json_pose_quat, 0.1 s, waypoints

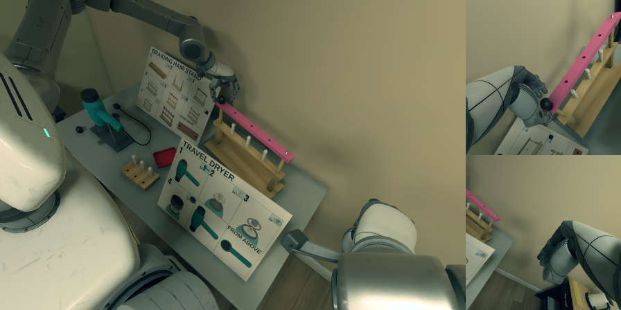R 367 -360 480, 23 -10 -97, 97 2 23, 0, tips 23 48 87, 19 51 134, 6 47 80, -10 43 71. L 663 192 285, 0 -1 -100, -87 50 0, 43, tips 14 -21 134, 26 -80 135, 7 -81 135, -11 -43 71. Base. Camera 102 -264 861, 52 34 -78, 66 -75 11
{"right": {"position": [0.367, -0.360, 0.480], "rotation": [0.116, 0.699, 0.704, 0.047], "gripper": 0.000, "thumb": [0.023, 0.048, 0.087], "index": [0.019, 0.051, 0.134], "middle": [0.006, 0.047, 0.080], "ring": [-0.010, 0.043, 0.071]}, "left": {"position": [0.663, 0.192, 0.285], "rotation": [0.004, 0.499, -0.866, 0.002], "gripper": 0.043, "thumb": [0.014, -0.021, 0.134], "index": [0.026, -0.080, 0.135], "middle": [0.007, -0.081, 0.135], "ring": [-0.011, -0.043, 0.071]}, "base": [0.000, 0.000, 0.000]}

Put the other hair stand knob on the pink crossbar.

{"right": {"position": [0.367, -0.361, 0.480], "rotation": [0.117, 0.701, 0.702, 0.048], "index": [0.019, 0.051, 0.135], "ring": [-0.011, 0.043, 0.072]}, "left": {"position": [0.656, 0.200, 0.342], "rotation": [-0.002, 0.550, -0.835, 0.006], "index": [0.026, -0.081, 0.135], "middle": [0.006, -0.081, 0.135]}, "base": [0.000, -0.001, 0.000]}
